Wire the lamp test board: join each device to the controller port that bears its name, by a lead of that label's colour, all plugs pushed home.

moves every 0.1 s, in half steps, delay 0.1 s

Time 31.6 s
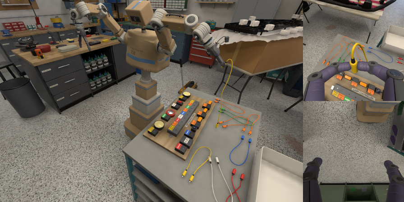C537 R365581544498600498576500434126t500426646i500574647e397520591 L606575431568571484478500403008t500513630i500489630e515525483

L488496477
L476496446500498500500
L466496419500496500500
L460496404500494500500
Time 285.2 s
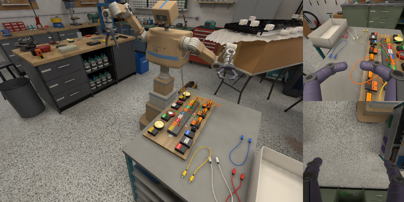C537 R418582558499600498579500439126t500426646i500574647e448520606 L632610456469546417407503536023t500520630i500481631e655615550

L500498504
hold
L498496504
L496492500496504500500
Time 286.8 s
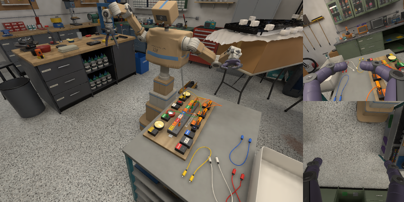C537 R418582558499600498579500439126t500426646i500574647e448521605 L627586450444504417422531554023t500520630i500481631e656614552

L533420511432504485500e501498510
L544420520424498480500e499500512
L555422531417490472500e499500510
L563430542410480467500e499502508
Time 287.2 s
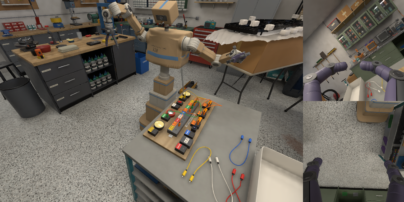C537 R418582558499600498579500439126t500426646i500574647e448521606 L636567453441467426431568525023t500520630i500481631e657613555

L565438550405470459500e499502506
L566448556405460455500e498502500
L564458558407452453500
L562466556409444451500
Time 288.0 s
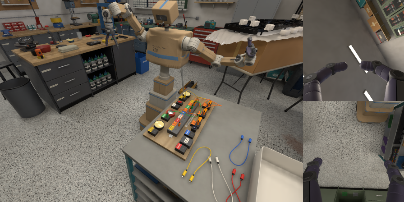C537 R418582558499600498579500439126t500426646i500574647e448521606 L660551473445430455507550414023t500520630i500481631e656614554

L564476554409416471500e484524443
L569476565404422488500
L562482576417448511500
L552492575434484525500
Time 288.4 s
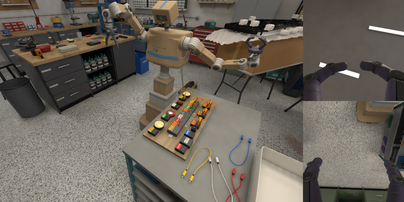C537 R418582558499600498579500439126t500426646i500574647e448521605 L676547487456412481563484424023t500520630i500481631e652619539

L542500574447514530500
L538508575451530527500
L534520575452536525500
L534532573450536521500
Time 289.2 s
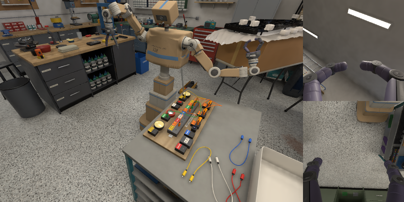C537 R418582558498600498579500439126t500426646i500574647e448521606 L690559515490415552545450426023t500520630i500481631e635621510

L514574537446526505500e459450430
L510574521446530502500
L511570505447534497500
L511560491449538493500
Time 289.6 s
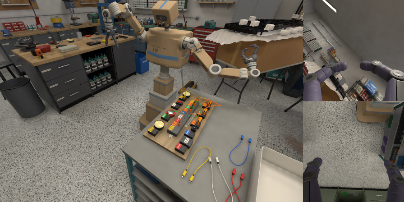C537 R418582558498600498579500439126t500426646i500574647e448520606 L693575522505440580533426442023t500520630i500481631e626612496

L512552477451542489500
L511542467448542483500e457432454
L510534461446540479500
L508528457443536476500
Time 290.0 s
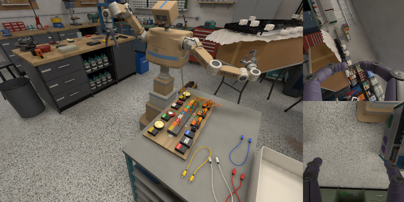C537 R418582557499600498579500439126t500426646i500574647e448520606 L696586516526470592511407466023t500520630i500481631e618601486

L508522457443532474500
L508516457441526474500
L506508461441520476500
L506504461441516474500
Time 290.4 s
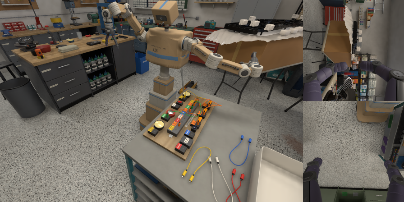C537 R418582557498600498579500439126t500426646i500574647e448520606 L698592507543501590490401506023t500520630i500481631e612585481

L506498463441510474500e486420497
L507494467441506476500e490422503
L505490473443502478500e495426509
L508490475445500477500
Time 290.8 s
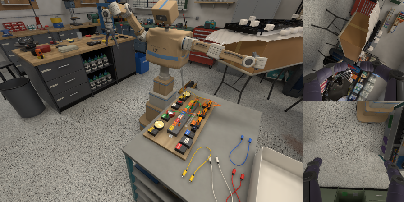C537 R418582558499600498579500439126t500426646i500574647e448520606 L700593498551529581474415547023t500520630i500481631e610568480

L508486479448496479500
L510486483450494481500
L511484485452492483500
L509484489456490484500
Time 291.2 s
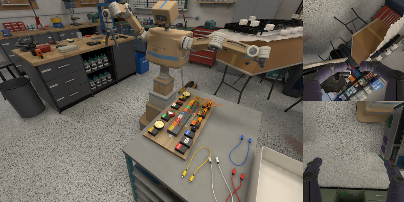C537 R418582558499600498579500439126t500426646i500574647e448520606 L702591493555549568462442572023t500520630i500481631e611554484

L509484493458488484500
L510484497460488486500
L510486499465488490500
L510486499467488491500
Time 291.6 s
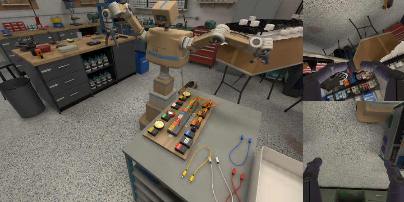C537 R418582558499600498579500439126t500426646i500574647e448520606 L704589491555562556450470581023t500520630i500481631e614545489

L510488501471488491500
L508490501475490492500
L506490503479490494500
L506490503481492496500
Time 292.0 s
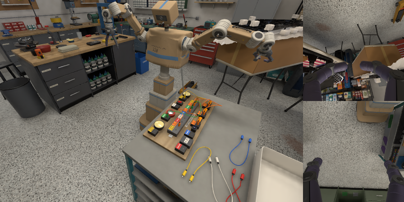C537 R418582558499600498579500439126t500426646i500574647e448520606 L706588490554569548443489581023t500520630i500481631e617538494

L506492503483492496500
L505494506488494497500
L503496506492496499500
L500496504496498498500
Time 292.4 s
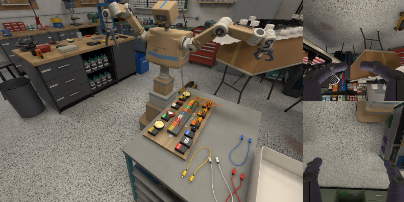C537 R418582558499600498579500439126t500426646i500574647e448520606 L708587490553573543438499578023t500520630i500481631e619535497

hold
hold
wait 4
L498498504
hold
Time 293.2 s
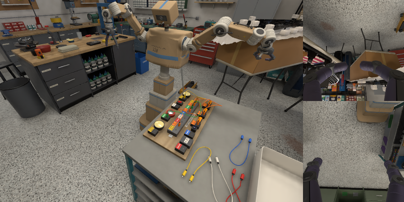C537 R418582558499600498579500439126t500426646i500574647e448520606 L707587490554573543438500578023t500520630i500481631e619535497

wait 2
B502500500
B506500500
B510500500
B515501500
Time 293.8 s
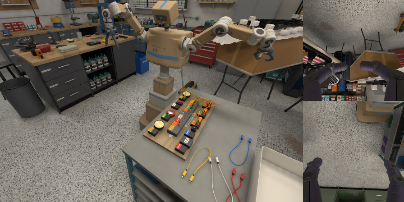C537 R418582557498600498579500439126t500426646i500574647e447521605 L707587490554573543438500578023t500520630i500481631e618535496

B520501500
B524501500
B528501500
B531501500
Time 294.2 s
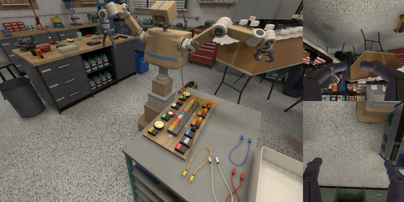C537 R413582550499600498579500439126t500426646i500574647e443521598 L702587483554573543438500578023t500520630i500481631e613535490

B535501500
B539501500
B542502500
B544502500
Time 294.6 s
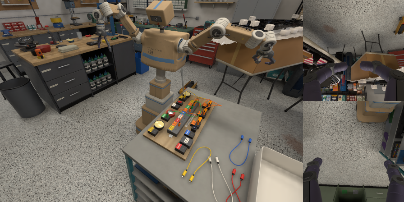C537 R405582539498600498579500439126t500426646i500574647e434521587 L694587472554573543438500578023t500520630i500481631e605535478

B547502499
B549502499
B550502500
B551502500
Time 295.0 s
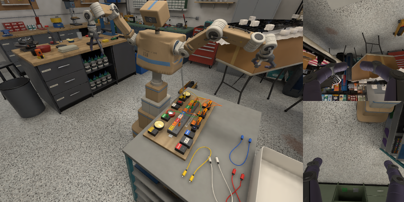C537 R394582523499600498579500439126t500426646i500574647e423521572 L683587455554573543438500578023t500520630i500481631e594535463

B552502500
B552502500
B550502500
B550502500
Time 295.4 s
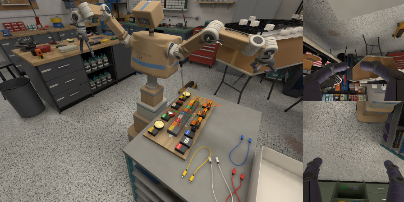C537 R381582506499600498579500439126t500426646i500574647e411521554 L670587438554573543438500578023t500520630i500481631e582535445

B551502500
B549501500
B547501500
B543502500
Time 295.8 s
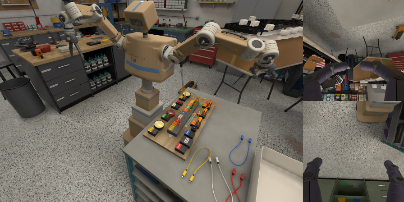C537 R369582489498600498579500439126t500426646i500574647e399520537 L658587421554573543438500578023t500520630i500481631e570535428

B540502499
B538501499
B535501500
B532501500
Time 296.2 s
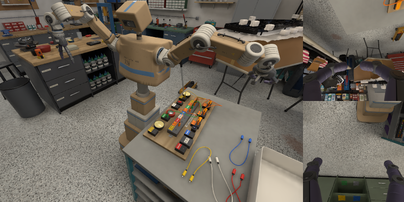C537 R359581476498600498579500439126t500426646i500574647e389520524 L649587407554573543438500578023t500520630i500481631e560535415

B527501500
B523501500
B519501500
B514501500
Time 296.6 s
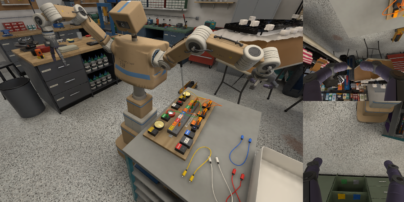C537 R352582466499600498579500439126t500426646i500574647e382520514 L641587397554573543438500578023t500520630i500481631e553535405

B509500500
B505500500
hold
hold
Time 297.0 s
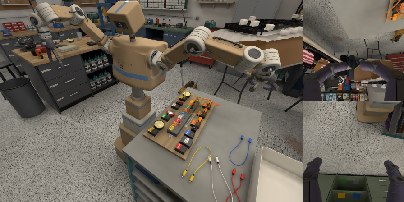C537 R349582462499600498579500439126t500426646i500574647e379520511 L639587394554573543438500578023t500520630i500481631e550535401

hold
hold
hold
hold
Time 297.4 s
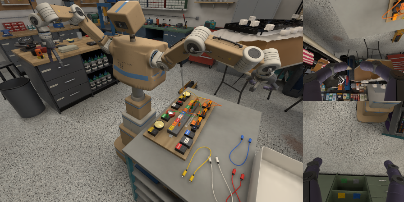C537 R350582462499600498579500439126t500426646i500574647e379520510 L639587394554573543438500578023t500520630i500481631e550535401

hold
hold
R500504504 L500502504
R500516504e504516496 L498512504e500520498
R500530504e505532493 L498528504e500536496
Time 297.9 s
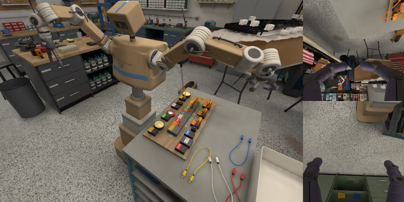C537 R349582462498600498579500439126t500426646i500574647e379521511 L639587394554573543438500578023t500520630i500481631e550535401

R500546504e500546496 L498542502e500548496
R500554504e488548501 L500550502e502550496
R500554504e490548501 L498550504e502550496
R500548504e496546498 L498546504e502548496
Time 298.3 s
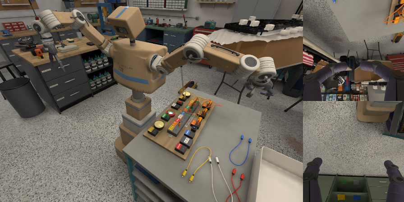C537 R349591462499600498579500439126t500426646i500574647e378529511 L639596394554573543438500579023t500520630i500481631e550543401

R500540504e502544496 L500540504e500546496
R500540504e501544494 L500538504e500546496
R500542504e499546494 L498542504e500548496
R500544504e498546496 L498544502e500548496
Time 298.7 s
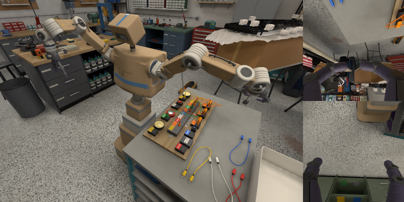C537 R349601462498600498579500439126t500426646i500574647e377538512 L639606394554573543438500578023t500520630i500481631e550552401

R501538506e502542496 L500538504e500546496
R501528506e511538491 L500526504e500544498
hold
hold
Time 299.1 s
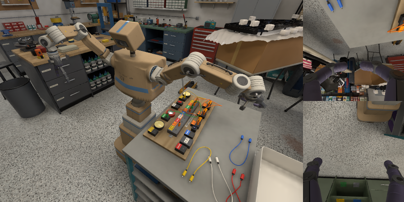C537 R349609462499600498579500439126t500426646i500574647e377546512 L639614394554573543438500579023t500520630i500481631e550561401

hold
hold
hold
L506522501498500502500
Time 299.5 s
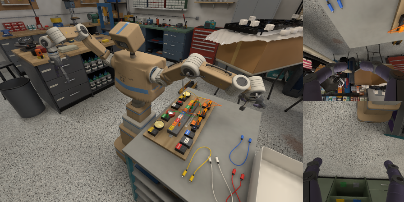C537 R349609462499600498579500439126t500426646i500574647e378547512 L639614394554573543438500578023t500520630i500481631e550562401

L514548499496500504500
L520572496493500509500
L523584494491500511500
L525592491489500513500
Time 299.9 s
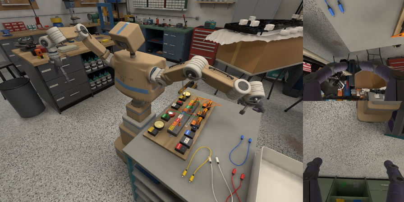C537 R350609462499600498579500439126t500426646i500574647e378547512 L641623393551575541438500578023t500520630i500481631e555565401

L525594491487498513500
L523598494487498513500
L523596494487500513500
L521596494489500511500
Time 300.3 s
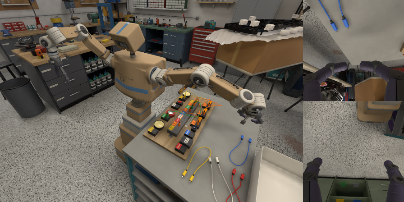C537 R350609462499600498579500439126t500426646i500574647e378547512 L647646390542584535437499577023t500520630i500481631e568579402

L519590494491500509500
L514572497
L508552499
L502526502498502500500
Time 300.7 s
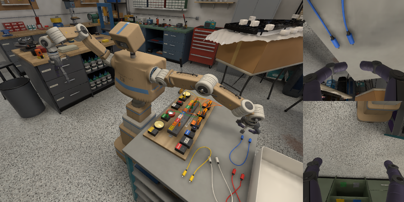C537 R350609462499600498579500439126t500426646i500574647e378547512 L650663389537587532437499577023t500520630i500481631e574590403

hold
hold
L500496504
hold
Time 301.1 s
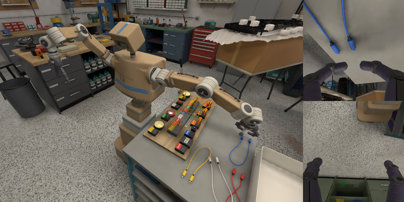C537 R349609462499600498579500439126t500426646i500574647e378547512 L650666389537588531437500578023t500520630i500481631e574592403

L498500502
L494516497
L491536491500498498500
L491546491
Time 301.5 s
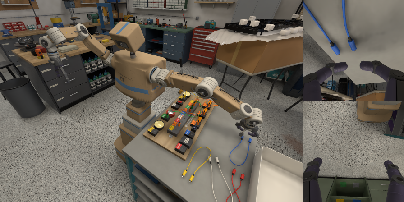C537 R349609462499600498579500439126t500426646i500574647e378547512 L650668388537588531437500578023t500520630i500481631e574593402

L493544493
L496536498
L498528502
L498516504
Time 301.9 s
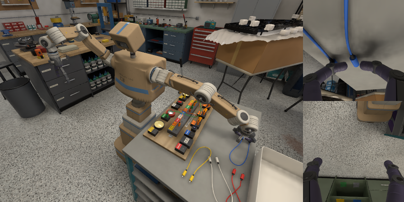C537 R350609462499600498579500439126t500426646i500574647e378547512 L649677386538587531436500577023t500520630i500481631e574601401

hold
L498500504500500500500
hold
Li500499501
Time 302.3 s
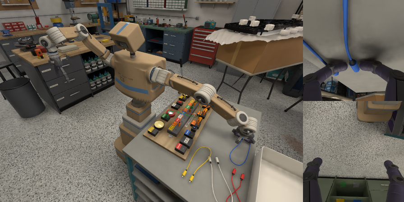C537 R349609462499600498579500439126t500426646i500574647e378547512 L649679386538587531436500577022t500519630i500481630e574603401

hold
Lt500496501i500504501
hold
Li500505500
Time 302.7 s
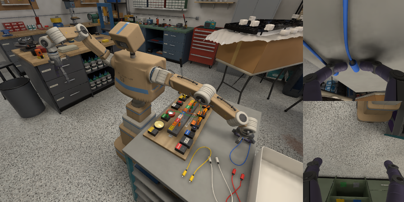C537 R349609462499600498579500439126t500426646i500574647e378547512 L649679386538587531436500577021t500519630i500482630e574603401

Lt500497500i500505500
Li500505500
Lt500500501i500500501
Lt500495497i500510494
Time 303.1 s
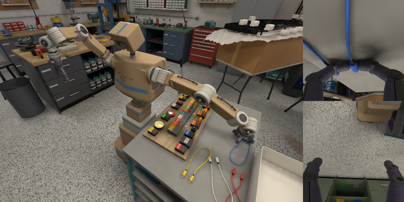C537 R349609462499600498579500439126t500426646i500574647e378547512 L649679386538587531436500577012t500515629i500487630e574603401

Lt500488492i500521486
L498494502t500482487i500528478
L498470502i500526481
L500440502t500482488i500526482
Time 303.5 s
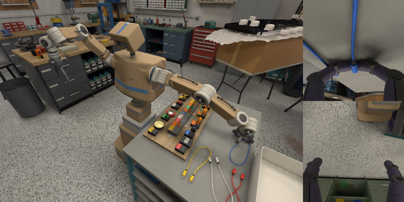C537 R350609462499600498579500439126t500426646i500574647e378547512 L649679386538587532436500577008t500514629i500489628e574602401

L498412504t500485491i500521487
L499398506t500489493i500517490
L499394506t500490494i500515492
L499402506t500488492i500518489
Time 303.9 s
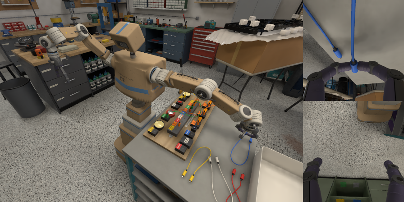C537 R349609462499600498579500439126t500426646i500574647e378547512 L649665386538587531436500577008t500514629i500489629e573593401

L499440506t500486491i500520487
L498474504
Lt500490494i500515492
Lt500491495i500513493
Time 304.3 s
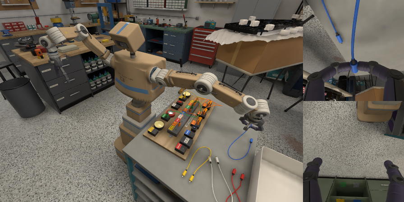C537 R349609462499600498579500439126t500426646i500574647e378547512 L649652386538587531436500577008t500514629i500489630e572586402

L496494504502502500500
L478478504508514503500t500491494
L460460504519528508500
L448450503527538511500t500490493i500515491
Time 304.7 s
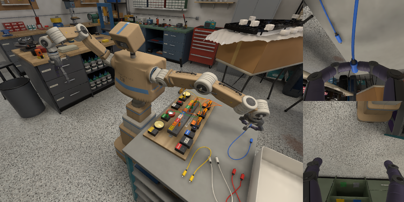C537 R350609462498600498579500439126t500426646i500574647e378547512 L648650386539586532439498580008t500514630i500489630e570584401

L442448504532542515500t500491494i500513492
L442454504532542517500i500513493
L442460504534544519500t500489493i500516491
L444468504534544519500t500487491i500519488
